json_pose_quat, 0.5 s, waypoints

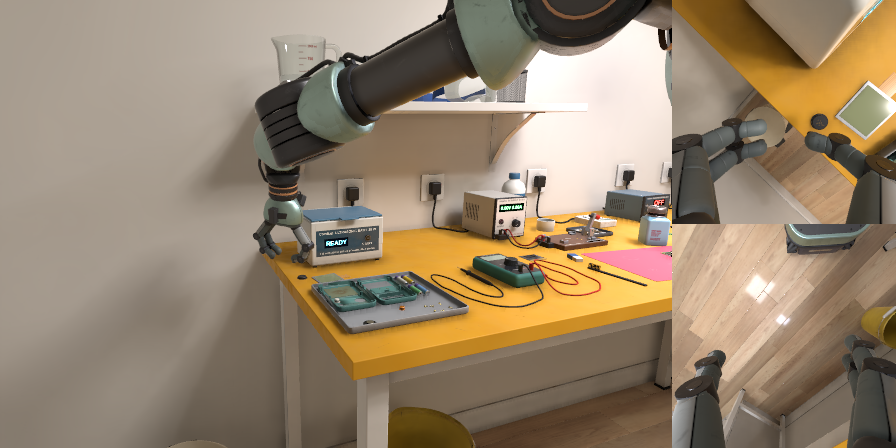R 544 -237 -6, 0 0 -100, 0 100 0, 126, tips 0 -75 146, 12 74 147, -12 74 147. L 396 752 39, 16 12 -98, -6 -99 -14, 36, tips 0 29 129, 12 -24 131, -12 -24 131. Camera -399 257 327, 89 41 -22, 42 -91 -1
{"right": {"position": [0.544, -0.237, -0.006], "rotation": [0.001, 0.000, -1.000, 0.001], "gripper": 0.126, "thumb": [0.000, -0.075, 0.146], "index": [0.012, 0.074, 0.147], "middle": [-0.012, 0.074, 0.147]}, "left": {"position": [0.396, 0.752, 0.039], "rotation": [0.065, -0.994, 0.038, -0.079], "gripper": 0.036, "thumb": [0.000, 0.029, 0.129], "index": [0.012, -0.024, 0.131], "middle": [-0.012, -0.024, 0.131]}}

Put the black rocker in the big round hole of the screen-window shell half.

{"right": {"rotation": [0.000, 0.000, -1.000, 0.001]}, "left": {"position": [0.396, 0.730, 0.033], "rotation": [0.034, -0.968, 0.245, -0.026], "gripper": 0.027, "thumb": [0.000, 0.025, 0.129], "index": [0.012, -0.021, 0.130], "middle": [-0.012, -0.021, 0.130]}}
